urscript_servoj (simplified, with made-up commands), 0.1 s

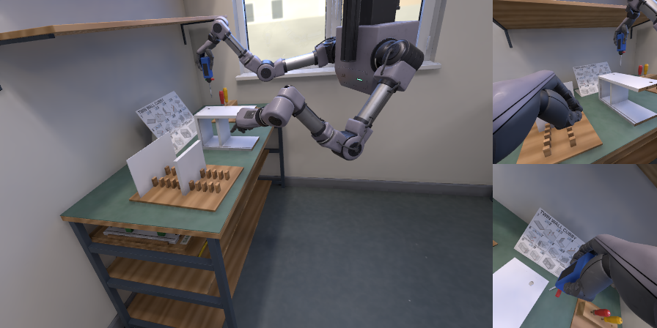R joints 73 20 69 -1 -105 10, 648 -479 1213, 1 0 -100, 89 -46 1, 36, tips 15 22 124, 23 73 125, 5 73 125, -13 72 122, -32 67 109. L joints 34 6 106 62 -88 -1, 583 98 1057, -3 -66 -75, -76 50 -42, 0, tips 14 -39 123, 20 -48 125, 5 -50 124, -11 -51 122, -37 -88 109. Torso joints 417. Base. Camera 789 1060 1417, -17 -87 -47, -96 24 -11
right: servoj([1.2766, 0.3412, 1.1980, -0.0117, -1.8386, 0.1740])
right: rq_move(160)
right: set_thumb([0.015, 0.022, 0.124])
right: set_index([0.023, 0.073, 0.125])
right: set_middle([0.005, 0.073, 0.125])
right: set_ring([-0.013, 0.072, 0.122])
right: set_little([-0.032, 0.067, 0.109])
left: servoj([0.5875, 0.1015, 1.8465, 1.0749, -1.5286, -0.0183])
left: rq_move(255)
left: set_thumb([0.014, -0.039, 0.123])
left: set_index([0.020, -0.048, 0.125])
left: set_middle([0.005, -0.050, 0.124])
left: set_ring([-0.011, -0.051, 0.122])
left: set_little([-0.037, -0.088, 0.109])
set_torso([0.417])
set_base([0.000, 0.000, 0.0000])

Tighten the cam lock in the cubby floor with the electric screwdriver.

right: servoj([1.3041, 0.2413, 1.1152, -0.1137, -1.7876, 0.2282])
right: rq_move(200)
right: set_thumb([0.019, 0.060, 0.109])
right: set_index([0.021, 0.052, 0.119])
right: set_middle([0.005, 0.059, 0.121])
right: set_ring([-0.013, 0.066, 0.120])
left: servoj([0.5878, 0.1005, 1.8459, 1.0744, -1.5285, -0.0184])
left: set_thumb([0.015, -0.042, 0.122])
left: set_index([0.020, -0.051, 0.125])
left: set_middle([0.005, -0.049, 0.125])
left: set_ring([-0.012, -0.051, 0.122])
set_base([0.000, 0.000, -0.0001])
